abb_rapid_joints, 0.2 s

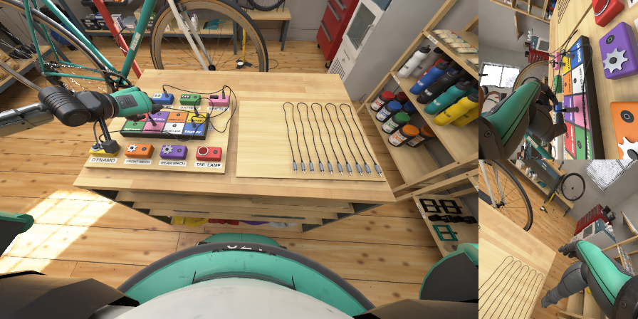R joints 119 52 -75 80 -99 92 -154, 572 -300 431, 0 0 -100, 100 0 0, 96, tips 15 -12 123, 21 106 124, 4 106 125, -13 107 122, -28 104 102. L joints 57 88 -68 119 58 -25 -19, 509 330 91, 51 27 -82, -56 82 -8, 9, tips 17 -30 106, 18 -64 108, 6 -44 74, -10 -40 66, -21 -39 59. Torso joints 255. Base. Head 3 53. Camera 121 4 472, 51 3 -86, 5 -100 -1
T_ROB_R: MoveAbsJ [119.1,52.3,-75.5,79.8,-99.1,91.6,-153.8], vmax, fine, tool0;
T_ROB_R: g_MoveTo 96.0;
T_ROB_R: Set_thumb [14.9,-12.0,123.1];
T_ROB_R: Set_index [21.1,105.6,124.2];
T_ROB_R: Set_middle [3.9,106.3,125.3];
T_ROB_R: Set_ring [-12.6,106.7,121.6];
T_ROB_R: Set_little [-28.2,104.4,102.2];
T_ROB_L: MoveAbsJ [56.7,88.3,-68.0,119.1,58.0,-24.6,-18.9], vmax, fine, tool0;
T_ROB_L: g_MoveTo 8.7;
T_ROB_L: Set_thumb [17.4,-30.2,106.0];
T_ROB_L: Set_index [17.9,-64.0,107.7];
T_ROB_L: Set_middle [6.1,-43.7,73.9];
T_ROB_L: Set_ring [-10.0,-40.4,65.8];
T_ROB_L: Set_little [-21.4,-38.8,59.4];
Set_torso [255.2];
Set_base [0.0,0.0,0.0];
Set_head [2.9,52.7];

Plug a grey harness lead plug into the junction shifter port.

T_ROB_R: MoveAbsJ [119.1,52.2,-75.5,79.7,-99.1,91.6,-153.8], vmax, fine, tool0;
T_ROB_L: MoveAbsJ [57.8,86.9,-66.9,118.4,60.0,-26.8,-20.3], vmax, fine, tool0;
T_ROB_L: g_MoveTo 9.9;
T_ROB_L: Set_thumb [16.8,-29.1,106.3];
T_ROB_L: Set_index [17.6,-64.6,108.3];
T_ROB_L: Set_middle [6.0,-43.4,74.3];
T_ROB_L: Set_ring [-10.0,-40.2,66.7];
T_ROB_L: Set_little [-21.1,-38.3,59.7];
